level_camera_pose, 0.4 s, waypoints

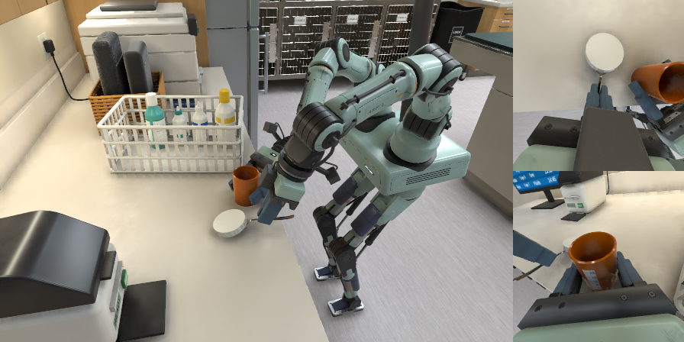R -24 462 613, -68 33 -66, -70 -1 72, 60. L 22 452 517, -37 93 6, -2 -7 100, 6. Camera 489, 0 55 83, 100 -1 0
R494615403432533434430499572060 L506613379463593506498493600006

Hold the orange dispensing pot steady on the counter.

R494616403432533434430498572050 L513610379482598506496494600000
